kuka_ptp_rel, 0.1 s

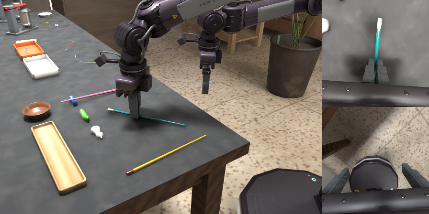R joints 4 -2 -25 82 4 -86 22, 440 -56 -4, 0 0 -100, 0 -100 0, 110. L joints 52 -10 18 18 44 -61 124, 629 199 16, 0 0 -100, -21 -98 0, 5. Torso joints 826. Camera 462 865 437, 12 -85 -51, -99 -14 -1

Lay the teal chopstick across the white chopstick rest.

L: PTP_REL {A1 -1.17, A2 -0.65, A3 -1.13, A4 3.79, A5 3.04, A6 -2.19, A7 -6.28}
L: GRIP(0.0)
